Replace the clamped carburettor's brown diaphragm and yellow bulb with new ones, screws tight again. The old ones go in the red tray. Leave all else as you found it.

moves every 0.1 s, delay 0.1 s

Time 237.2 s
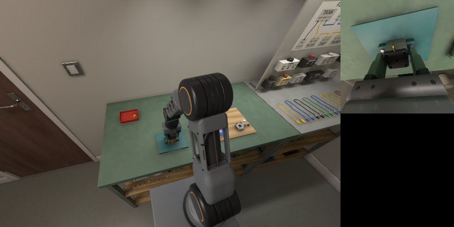C547 R501664358500600500597500523056e517548308 E485547

hold
R500500500500500500492
R500500500500500500492
hold
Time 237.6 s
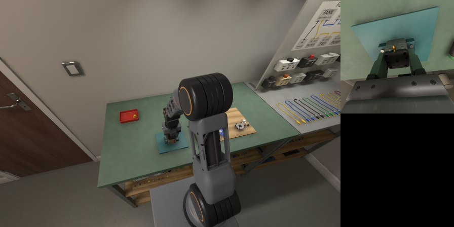C547 R501664358500600500597500523048e517548308 E485547

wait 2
R500499500
R500497500
R500494500
R500494500
R500494500
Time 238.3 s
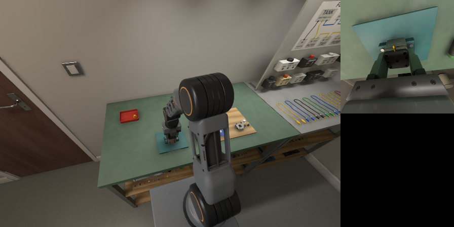C547 R501663358500600500597500523048e518547307 E485547

R500494500
R500494500
hold
hold
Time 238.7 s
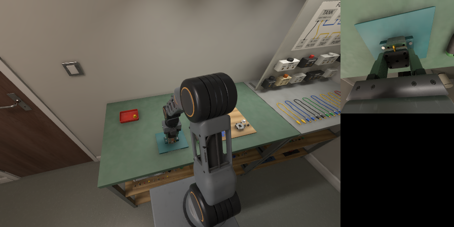C547 R501660358500600500597500523048e518546306 E485547

hold
R500491501
R498483503
R487484514502500500500
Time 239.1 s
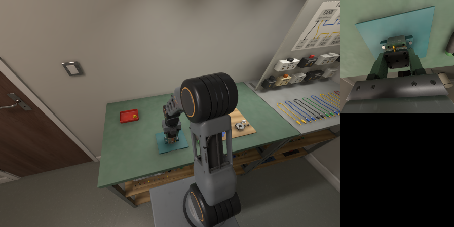C548 R501659358500600500597500523048e519546305 E485547

R475491527504500501500
R465497538506500502500
R462500542507500502500
R463505540508500502500
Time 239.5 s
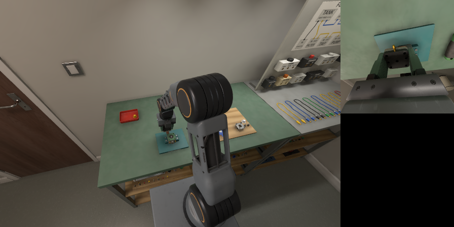C547 R492654369499600505597500523048e515548308 E485547

R467512535508500502500
R480522521507500502500
R492530508506500502500
R498533500506500502500
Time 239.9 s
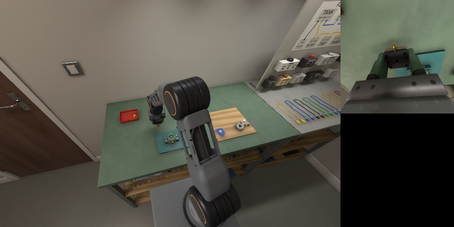C548 R479659383497599515597500523048e508556316 E485547

R500531497505500502500
R502523494504499501500
R503513493
R502506492
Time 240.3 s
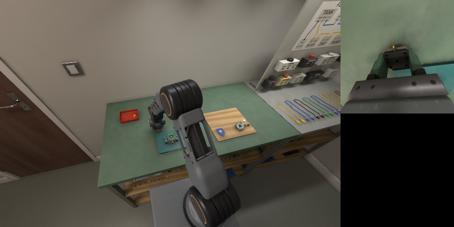C548 R478672382494597523597500523048e506560320 E485547

R502502493
R502499494
R502499493
R502499493
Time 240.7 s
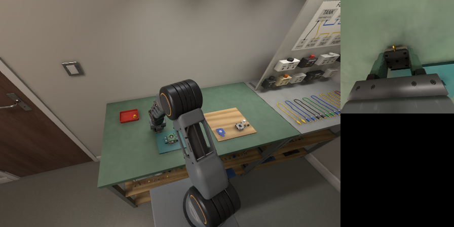C548 R479673380494597525597500524048e506559319 E485547

R502499493
R502498493
R501495496
R501494499
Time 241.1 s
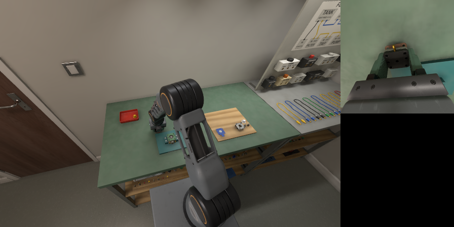C547 R479672378494597523597500524048e506558319 E485547

R501495499
R501495498
R500495498
R500496499
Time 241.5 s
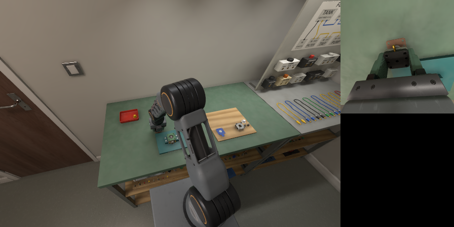C547 R480670378494597523597500524048e507557317 E485547

R500497501
R499498507
R499499514
R508503518497500499500
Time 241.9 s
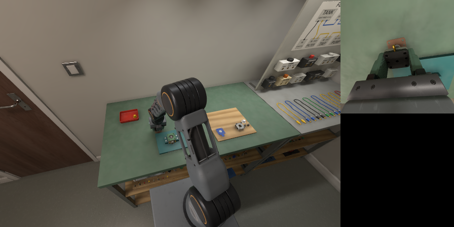C547 R479668379494597523597500524048e507557317 E485547

R520505519494501499500
R527506519492501498500
R529506519491500498500
R529507518491500498500
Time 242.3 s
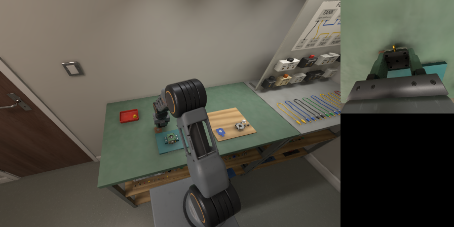C547 R486670386496599515597500523048e509561323 E485547

R528507518492500497500
R524506515493500498500
R519505512494500498500
R511502507
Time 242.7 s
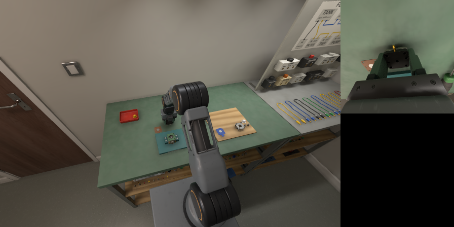C547 R498673394499600503597500523048e514568331 E485547

R503500502
hold
hold
R500504500
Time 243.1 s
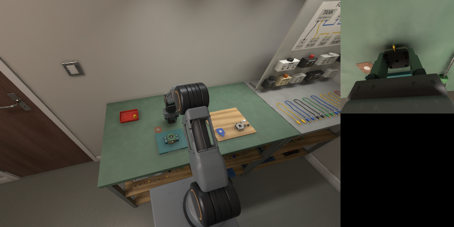C547 R501674395500600500597500523048e516570332 E485547

R500508500
R500508500
R500506501
R500503500
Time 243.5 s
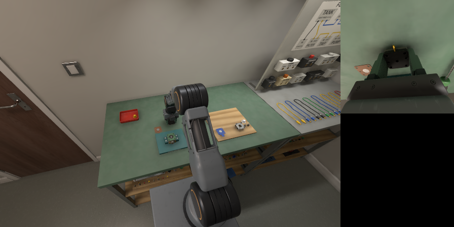C547 R501676395500600500597500523048e515571333 E485547

hold
hold
R500501500500500500510
R500501500500500500508
hold
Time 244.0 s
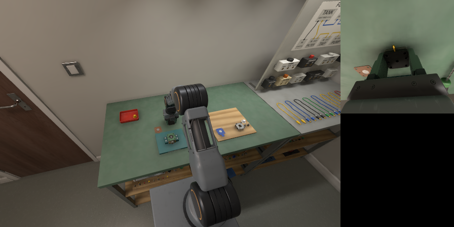C547 R501677396500600500597500523048e515571334 E485547

hold
hold
hold
R500496500
R500489500
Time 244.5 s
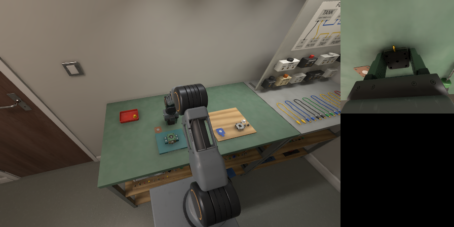C547 R501677395500600500597500523056e515572334 E485547

R497481497
R491475493
R480478486500499500500
R467488477
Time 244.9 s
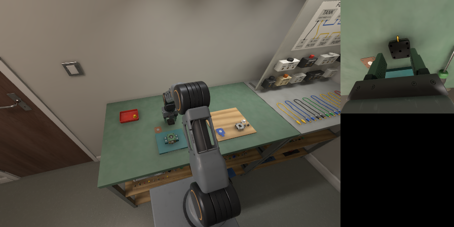C547 R498668393500600501597500523056e515567330 E485547

R463496473
R466498475499499500500
R473499481
R481499487
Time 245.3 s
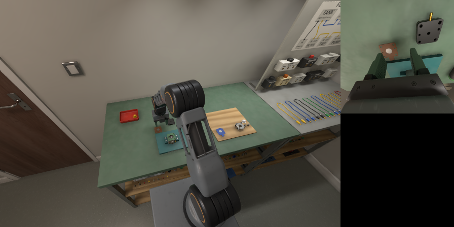C547 R483666383500600500597500525056e509562324 E485547

R489500492
R496500497
R499500499
hold
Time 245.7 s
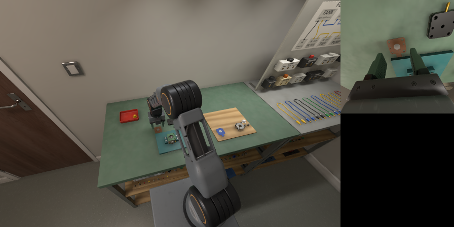C547 R479666380500600500597500525056e506562322 E485547

hold
R500506500
R500512500501499500500
R500517500
R500518500
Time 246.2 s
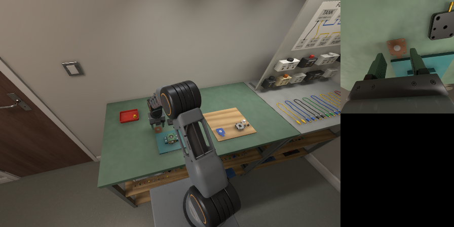C547 R479669380500600500597500525056e505563323 E485547

R500517500
R500513501
R500507500
hold
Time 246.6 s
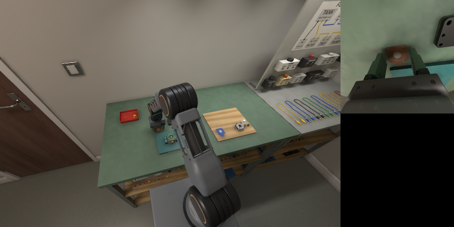C547 R479676380500600500597500526056e504566326 E485547

hold
R500500500
R500502500
R500504500
R500505500
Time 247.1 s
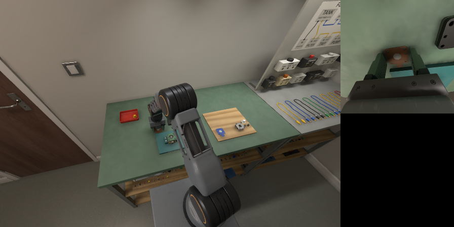C547 R479677380500600500597500526056e504567326 E485547

hold
R500500500
hold
hold
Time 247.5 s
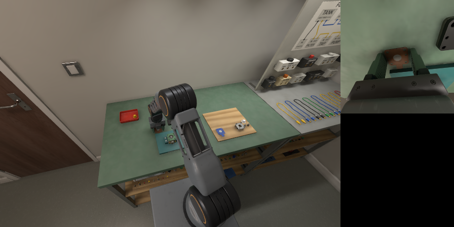C547 R479677380500600500597500526056e504567327 E485547

hold
hold
hold
R500500500500500500492
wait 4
R501500500500500500492
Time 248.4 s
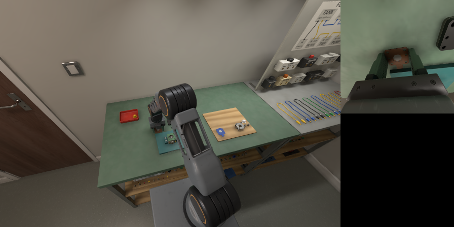C547 R479677380500600501597500526048e504567326 E485547

hold
R500500500
hold
hold
R500498500
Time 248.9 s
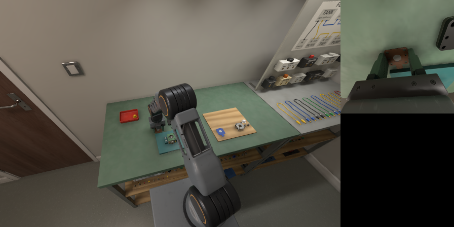C547 R479677380500600501597500526048e504567326 E485547

R500490500
R499479501500501500500
R491468506501508501500
R480465511502516503500
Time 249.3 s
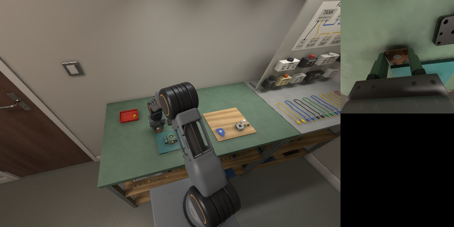C547 R478671381500600501597500524048e504565325 E485547

R470476516503524504500
R463487520504530506492
R460493522504532507500
R459494522504532508500
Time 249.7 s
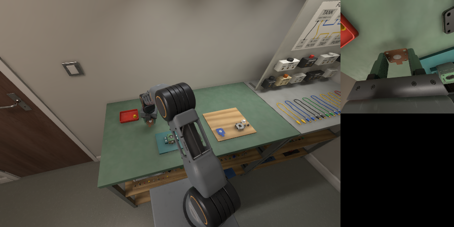C547 R465662388494600507599507486048e502564323 E485547

R459494522504533509500
R459493522504533510500
R460493523503532510500
R460493522502532511500
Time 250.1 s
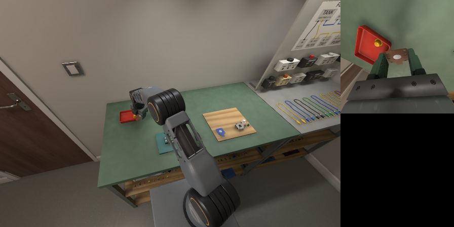C547 R447659398487598517579520442048e495572325 E485547

R459493523501532512500
R459493522501531513500
R463497521501529512500
R468501518500525511500
